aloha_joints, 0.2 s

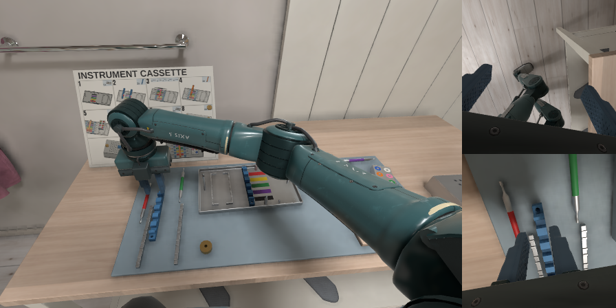R joints 74 2 -74 64 -111 96 73, 519 26 884, 0 0 -100, -24 -97 0, 26. L joints 114 101 -103 127 -87 102 -101, 287 423 982, 0 1 -100, 79 -62 0, 110. Torso joints 374. Base. Camera 109 -30 1311, 71 -27 -65, -35 -94 0
[1.990, 1.762, -1.790, 2.221, -1.526, 1.772, -1.766, 1.00, 1.288, 0.032, -1.295, 1.120, -1.943, 1.683, 1.276, 0.24, 0.374, 0.000, 0.000, 0.000]

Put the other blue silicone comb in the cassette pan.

[1.990, 1.761, -1.790, 2.221, -1.525, 1.772, -1.766, 1.00, 1.264, 0.038, -1.306, 1.114, -1.957, 1.653, 1.287, 0.24, 0.374, 0.000, 0.000, 0.000]
